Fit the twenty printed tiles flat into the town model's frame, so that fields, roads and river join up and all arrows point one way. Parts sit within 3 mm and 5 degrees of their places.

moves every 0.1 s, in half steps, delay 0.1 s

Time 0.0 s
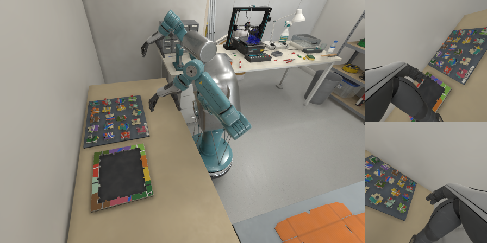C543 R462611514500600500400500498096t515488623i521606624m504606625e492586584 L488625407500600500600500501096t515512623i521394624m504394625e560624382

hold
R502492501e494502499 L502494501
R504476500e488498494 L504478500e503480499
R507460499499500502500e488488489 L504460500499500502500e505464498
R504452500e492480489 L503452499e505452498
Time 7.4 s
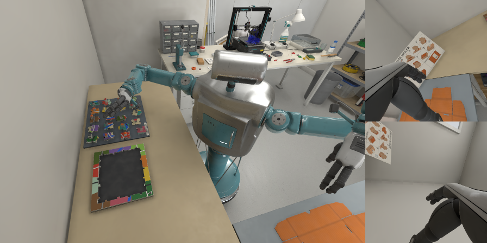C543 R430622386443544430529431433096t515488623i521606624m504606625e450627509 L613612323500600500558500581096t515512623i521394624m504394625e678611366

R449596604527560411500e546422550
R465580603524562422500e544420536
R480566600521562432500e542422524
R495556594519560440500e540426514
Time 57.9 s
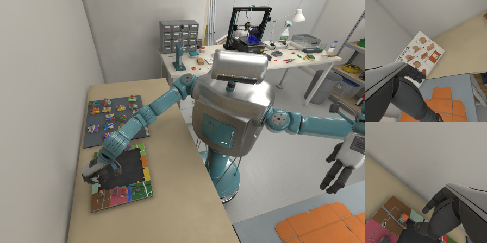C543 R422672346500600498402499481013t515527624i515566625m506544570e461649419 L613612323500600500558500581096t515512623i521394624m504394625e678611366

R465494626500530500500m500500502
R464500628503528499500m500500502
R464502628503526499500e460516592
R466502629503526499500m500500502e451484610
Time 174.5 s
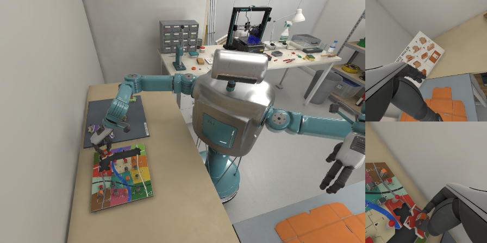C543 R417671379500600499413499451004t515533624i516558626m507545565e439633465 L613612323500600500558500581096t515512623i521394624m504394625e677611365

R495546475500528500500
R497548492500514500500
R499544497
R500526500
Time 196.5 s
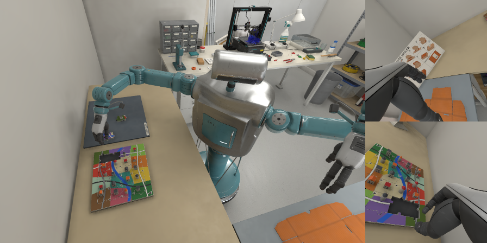C543 R411671400500600499487500401012t515528624i515566625m507543570e441630488 L613612323500600500558500581096t515512623i521394624m504394625e677612365

R468506589502436501500m500500502
R484512571500446500500m500500502
R492514550500458500500m499500502
R497510528502476501500m499500502
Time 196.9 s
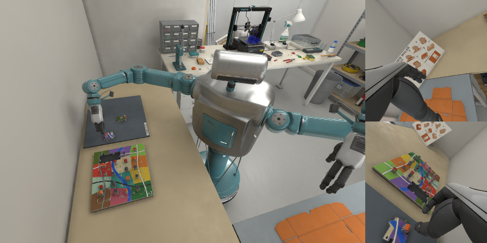C543 R404673418500600499531499405012t515527624i515566625m507543572e442631491 L613612323500600500558500581096t515512623i521394624m504394625e677612365

R500504509502490501500
hold
hold
R498526499
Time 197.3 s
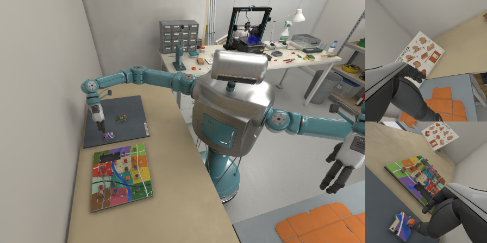C543 R404673419500600499535499406012t515527624i515566625m506543573e442631491 L613612323500600500558500581096t515512623i521394624m504394625e677612365

R499550497e500504500
R499554497
R500542500
R502532501
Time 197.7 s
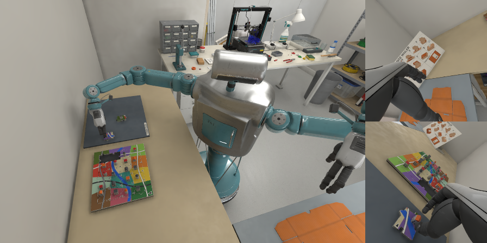C543 R404682419500600500535500406012t515527624i515566625m506543573e442632491 L613612323500600500558500581096t515512623i521394624m504394625e677612365

R500520500
R500510500
hold
hold
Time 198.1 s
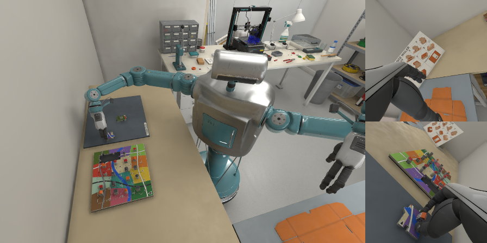C543 R404686419500600500535500406012t515527624i515566625m506543573e442634491 L613612323500600500558500581096t515512623i521394624m504394625e677612365

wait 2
Rt500502500i500497500
Rt500505500i500495500
Ri500495500
Rt500504500i500495500
Rt500504500i500494500
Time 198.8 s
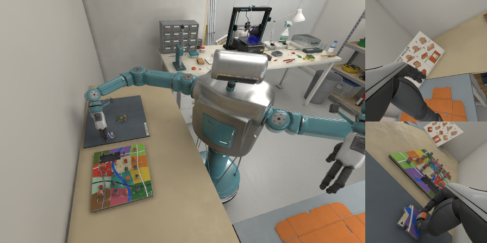C543 R404686419500600500535500406006t515532624i515562626m506543574e442634491 L613612323500600500558500581096t515512623i521394624m504394625e677612365

Rt500504500i501494500
Rt500499500i500497500
Rt501503499i501495498
R500496500t501507498i501493497m501500497
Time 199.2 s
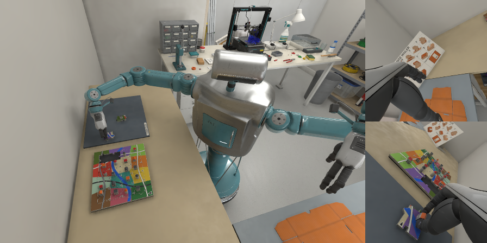C543 R404686419500600500535500406003t515532625i516558626m506543574e442634491 L613612323500600500558500581096t515512623i521394624m504394625e677612365

R500474500i501495498
R499448497500502500500t501509498i501494499m500500497
R503436481501508498500i501494498m500500497
R505436460500518500500t500507498i501493498m500500497
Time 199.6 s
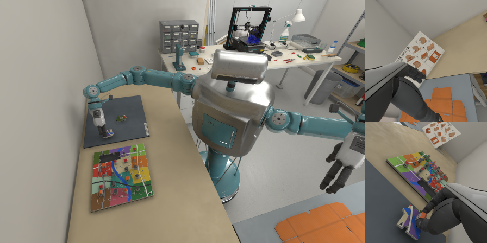C543 R404677418500600500533500406001t515534624i516558626m506543570e442632490 L613612323500600500558500581096t515512623i521394624m504394625e677612365

R509454442500536500500m500500497
R514474437500552500500
R517490444500562500500m500500497
R520496452498568499500
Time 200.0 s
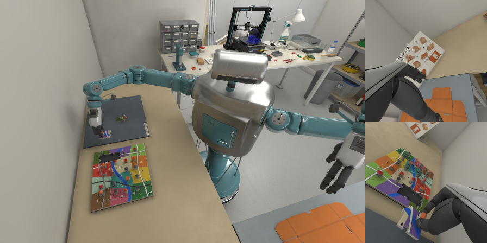C543 R406670407500600500505500400002t515534624i516558626m506544567e441630489 L613612323500600500558500581096t515512623i521394624m504394625e677612365

R524500456498570499500e502490505
R530502459498570499500
R532504463498570499500
R532508467498572499500
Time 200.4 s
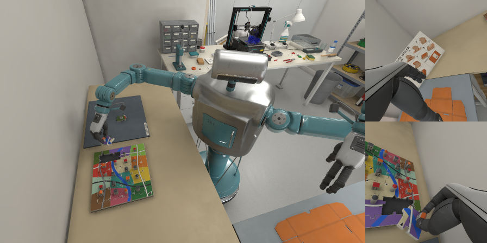C543 R413670397500600500450500413002t515534624i516558626m507544565e441629488 L614612323500600500558500581096t515512623i521394624m504394625e677611365

R530510472497572501500
R530510477497572501500
R526514480498568499500e491496446
R522518484498562499500e493496443
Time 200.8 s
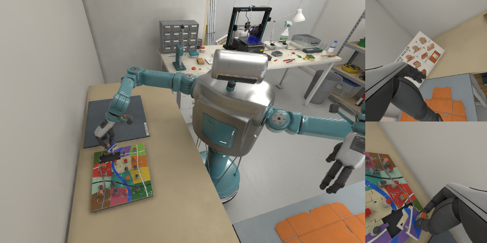C543 R418672392499600499417499444002t515534624i516558626m507544565e440629481 L613612323500600500558500581096t515512623i521394624m504394625e677612365

R513524491500546500500
R507532495500530500500
R501540498500516500500
R500542500
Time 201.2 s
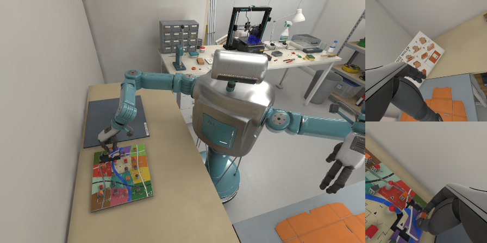C543 R421678390499600499404499471002t515534624i516558626m507544565e439629472 L613612323500600500558500581096t515512623i521394624m504394625e677612365

R500526500
R500510500
hold
hold
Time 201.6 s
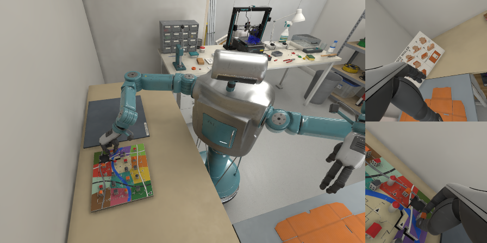C543 R421683390499600499404499472002t515534624i516558626m507544565e439631471 L613612323500600500558500581096t515512623i521394624m504394625e677612365

hold
R502500501
R503502499497502501500t502507498m500501499
R501506498
R500510500
R500512500
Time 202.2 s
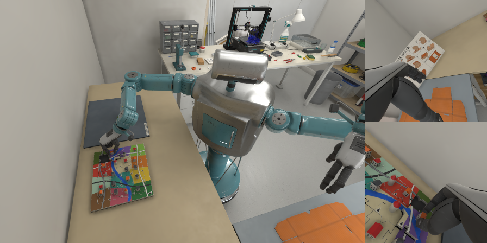C543 R421684390499600497404498473002t516534624i516558626m507544565e439632471 L613612323500600500558500581096t515512623i521394624m504394625e677612365

R500512500
R500512500500502500500
R500498500500500500500
R500490500
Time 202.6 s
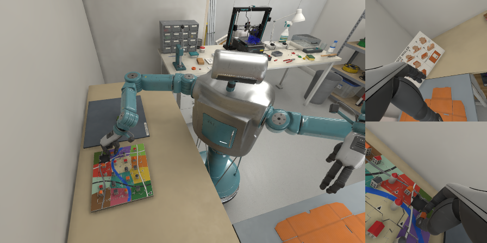C543 R421686390498600497404498474002t516534624i516558626m507545564e439633471 L613612323500600500558500581096t515512623i521394624m504394625e677612365

hold
hold
hold
hold
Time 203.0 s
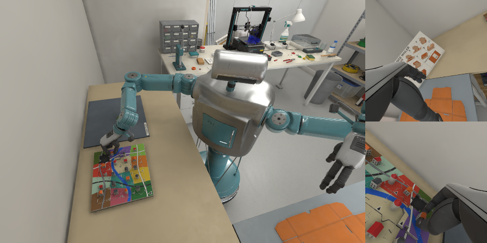C543 R421685390499600497404498473002t516534624i516558626m507545564e439632471 L613612323500600500558500581096t515512623i521394624m504394625e677612365

R500492500
R500484500
hold
hold
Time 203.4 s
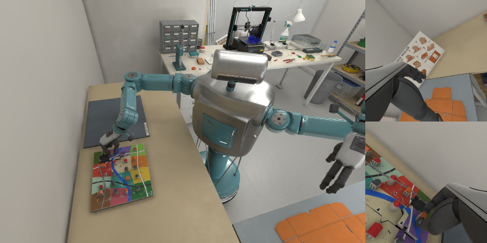C543 R421683390498600497404498473002t516534624i516558626m507545564e439632471 L613612323500600500558500581096t515512623i521394624m504394625e677612365

R500500500
Rt500506498
hold
R502500501499496502500
R502502501500494504500
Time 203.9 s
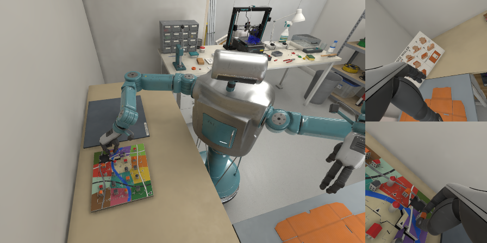C543 R421683390498600497404498473002t515534624i516558626m507545564e439632471 L613612323500600500558500581096t515512623i521394624m504394625e677612365

R502506501500496504500
R500510500499498502500
R500512500
R499512502
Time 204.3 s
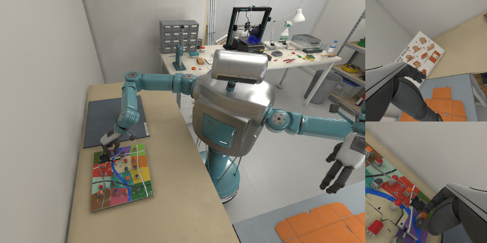C543 R421684390496600497405495470002t515534624i516558626m507545564e439632472 L613612323500600500558500581096t515512623i521394624m504394625e677612365

R500512500500498500500
R500510500
R500506500
hold
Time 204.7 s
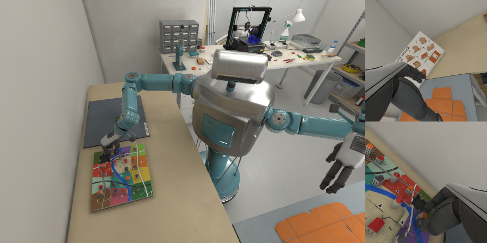C543 R421686390496600496405495469002t515534624i516558626m507545564e439633472 L613612323500600500558500581096t515512623i521394624m504394625e677612365

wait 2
R502502505
R503502508
R502504510
hold
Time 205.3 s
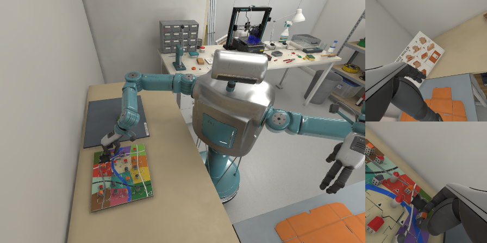C543 R421686390496600496405495469002t516535624i516558626m507545564e439633473 L613613323500600500558500581096t515512623i521394624m504394625e677612365

R499502506
R495504504
R493504501
R494504499
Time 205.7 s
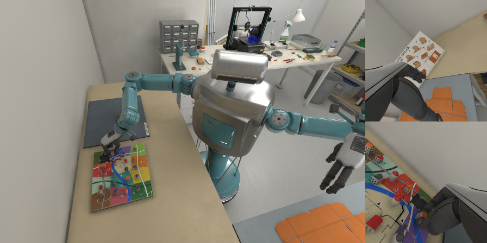C543 R421686391496600496405495469002t516535624i516558626m507545564e439633474 L614612323500600500558500581096t515512623i521394624m504394625e677612365

R496502498
R502502496
R505502496
R505502496
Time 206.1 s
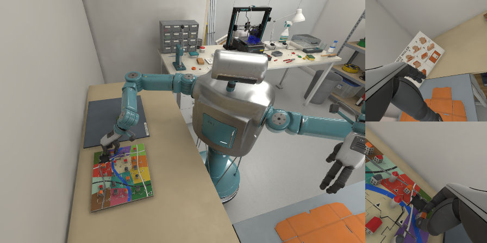C543 R421686390496600497405495469002t516534624i516557626m507545564e439633473 L613612323500600500558500581096t515512623i521394624m504394625e677612365

hold
hold
hold
R500502500t500503500i501496499
Rt500501500i500499500
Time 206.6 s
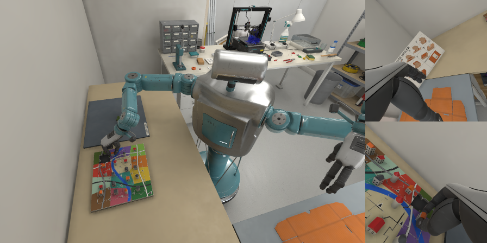C543 R421686390496600497405495469002t516534624i516557626m507545564e439633472 L613612323500600500558500581096t515512623i521394624m504394625e677612365

Rt500499500i500501500
Rt500498500i500501500
Rt500498500i500502500
R500496500t500497500i499503500
R500474500t500495500i499508499m500499503
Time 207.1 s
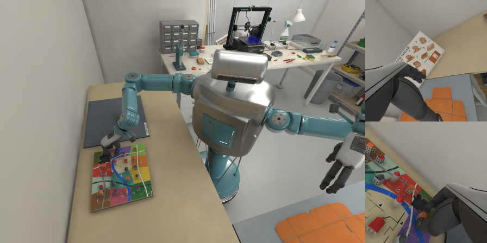C543 R421687390496600497405495469005t515532624i516559626m507545564e439634472 L613612323500600500558500581096t515512623i521394624m504394625e677612365

R500450500t500496500i499506499m500499505
R501438507500492500500t500498500
R499440520500482500500
R493454544501464498500m500500502
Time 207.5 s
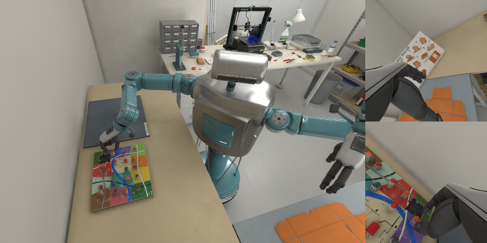C543 R421678390496600497406495467012t515527624i515566625m507543569e439631474 L613612323500600500558500581096t515512623i521394624m504394625e677612365

R491470567501450498500m500500502
R490484585503440499500m500500502
R490494594503434499500m500500502
R489500602503432499500m500500502
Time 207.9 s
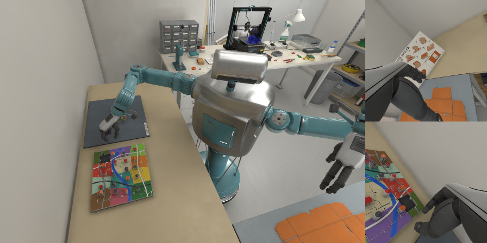C543 R420671406498600497426497433013t515527624i515567625m507543571e446630500 L613612323500600500558500581096t515512623i521394624m504394625e677612365

R488500608503432499500m499500502
R486498612503432499500m499500502
R486500612503432499500e543508560
R488502611503432499500
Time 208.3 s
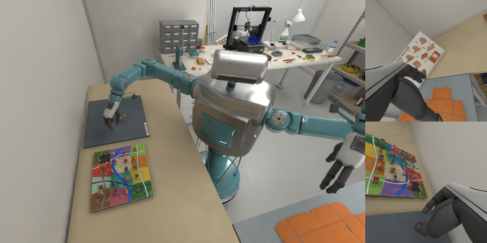C543 R418670426500600498461498408013t515527624i515567625m506543573e455629515 L613612323500600500558500581096t515512623i521394624m504394625e677612365

R489502609502432501500
R491504601504436502500
R491508588504444500500
R494512564503456499500
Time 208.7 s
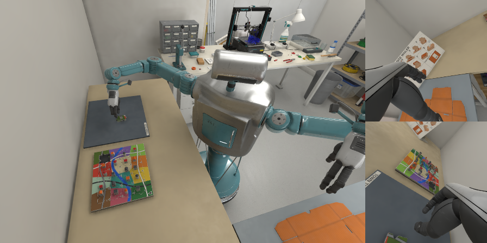C543 R415671449500600498507498400013t515527624i515567625m506543574e461631522 L613612323500600500558500581096t515512623i521394624m504394625e677612365

R496516543503468499500
R500512522504482500500
hold
R500500500
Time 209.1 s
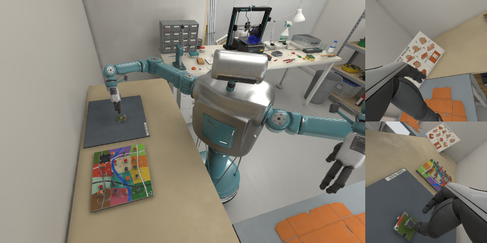C543 R414673459500600499531499405013t515527624i515567625m506543574e461631522 L613612323500600500558500581096t515512623i521394624m504394625e677612365

hold
R500504500
R500526500
R499548502
